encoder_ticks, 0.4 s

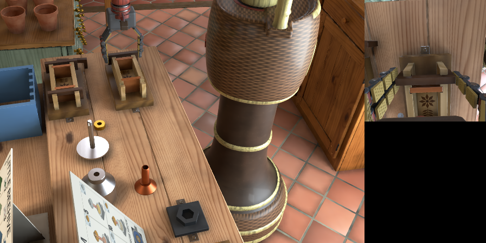R joints -18 20 44 96 0 19 86, 489 148 79, 0 0 -100, -93 -38 0, 107. Torso joints 383. Base. Camera 182 1433 941, 5 -75 -66, -99 -11 5
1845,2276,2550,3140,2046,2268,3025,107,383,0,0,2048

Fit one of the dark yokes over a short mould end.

1845,2284,2553,3135,2046,2261,3026,126,383,0,0,2048
